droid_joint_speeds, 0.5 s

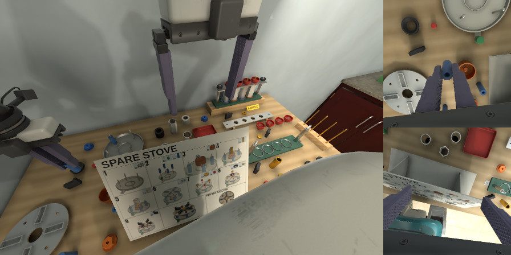R joints 135 39 -98 110 -51 98 -109, 342 -149 1198, 0 0 -100, 0 -100 0, 128. L joints 112 49 -114 103 103 -81 44, 458 245 998, 0 0 -100, -12 -99 0, 18. Torso joints 402. Base. Head -24 49. Camera 142 -32 1368, 60 -27 -75, -41 -91 0

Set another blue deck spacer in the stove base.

[0.00, 0.00, 0.00, 0.00, 0.00, 0.00, 0.00, 0.00, -0.27, -0.56, 0.10, -0.74, 0.05, 0.04, -0.15, 1.00, -0.001, 0.000, 0.000, 0.000, 0.00, 0.00]
